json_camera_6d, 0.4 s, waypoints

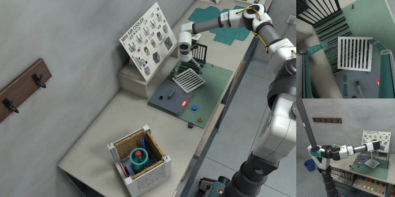R 250 -188 1566, 19 41 89, 11 89 -44, 163, tips 0 -76 200, 82 47 200, -81 47 200. Base. Camera 1217, -7 -63 -78
{"arm": {"position": [0.250, -0.188, 1.566], "rotation": [0.976, -0.180, -0.124, 0.109, 0.892, -0.439], "gripper": 0.163, "thumb": [0.000, -0.076, 0.200], "index": [0.082, 0.047, 0.200], "middle": [-0.081, 0.047, 0.200]}, "base": [0.000, 0.000, 0.000]}

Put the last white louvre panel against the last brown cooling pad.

{"arm": {"position": [0.244, -0.193, 1.560], "rotation": [0.919, 0.224, -0.325, -0.294, 0.937, -0.187], "gripper": 0.163, "thumb": [0.000, -0.076, 0.199], "index": [0.082, 0.047, 0.199], "middle": [-0.082, 0.047, 0.199]}, "base": [0.000, 0.000, 0.000]}
